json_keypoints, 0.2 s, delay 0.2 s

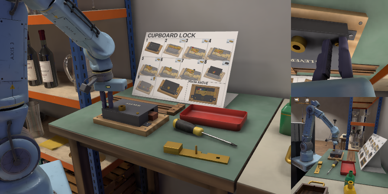R 357 151 71, 0 0 -100, -75 66 0, 13. Base. Camera 123 -684 375, 40 86 -32, 90 -44 -7
{"arm": {"points": [357.4, 150.7, 190.6, 369.3, 140.4, 70.5, 344.8, 162.0, 70.7]}, "base": [0.0, 0.0, 0.000]}

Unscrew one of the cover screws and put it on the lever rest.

{"arm": {"points": [360.0, 163.0, 190.4, 372.3, 152.3, 70.4, 347.7, 173.8, 70.4]}, "base": [0.1, -0.2, -0.001]}
